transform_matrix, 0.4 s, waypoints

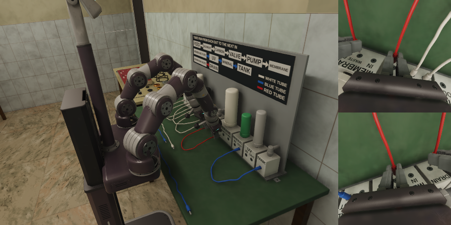R 520 35 58, 28 22 -93, 0 97 23, 13. L 520 148 59, 29 -22 -93, -1 97 -23, 13. Base. Camera -20 -866 759, 26 85 -46, 94 -33 -9
right matrix: -0.959 -0.001 0.283 0.520 0.064 0.974 0.219 0.035 -0.276 0.228 -0.934 0.058; gripper: 0.013
left matrix: -0.957 -0.006 0.289 0.520 -0.071 0.973 -0.217 0.148 -0.280 -0.229 -0.932 0.059; gripper: 0.013
base: 0.000 0.000 0.000

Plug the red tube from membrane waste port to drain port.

right matrix: -0.957 0.013 0.289 0.522 0.078 0.973 0.215 0.034 -0.278 0.228 -0.933 0.058; gripper: 0.000
left matrix: -0.957 -0.016 0.289 0.521 -0.081 0.973 -0.214 0.145 -0.278 -0.229 -0.933 0.059; gripper: 0.000
